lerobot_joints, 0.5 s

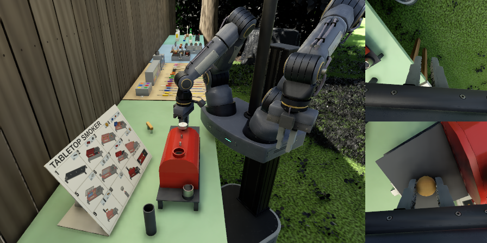R joints -80 56 -68 123 45 48 43, 335 -65 147, 0 0 -100, 84 54 0, 30. L joints 17 -12 -7 114 -21 71 2, 272 389 298, 0 0 -100, -34 94 0, 16. Torso joints 575. Base. Camera 791 708 675, -44 -76 -48, -86 51 -1
{"right_j1.pos": -79.9, "right_j2.pos": 55.9, "right_j3.pos": -67.9, "right_j4.pos": 122.7, "right_j5.pos": 44.6, "right_j6.pos": 48.0, "right_j7.pos": 43.3, "right_grip.pos": 28, "left_j1.pos": 17.3, "left_j2.pos": -12.3, "left_j3.pos": -6.7, "left_j4.pos": 114.2, "left_j5.pos": -21.0, "left_j6.pos": 70.8, "left_j7.pos": 1.6, "left_grip.pos": 14, "t1.pos": 575.5, "forward.pos": 0.0, "left.pos": 0.0, "turn_left.pos": 0.0}

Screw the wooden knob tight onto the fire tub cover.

{"right_j1.pos": -84.5, "right_j2.pos": 69.5, "right_j3.pos": -79.3, "right_j4.pos": 122.9, "right_j5.pos": 58.8, "right_j6.pos": 60.0, "right_j7.pos": 99.6, "right_grip.pos": 23, "left_j1.pos": 17.3, "left_j2.pos": -12.4, "left_j3.pos": -6.7, "left_j4.pos": 114.2, "left_j5.pos": -21.0, "left_j6.pos": 70.9, "left_j7.pos": 1.6, "left_grip.pos": 14, "t1.pos": 575.1, "forward.pos": 0.1, "left.pos": 0.1, "turn_left.pos": 0.0}
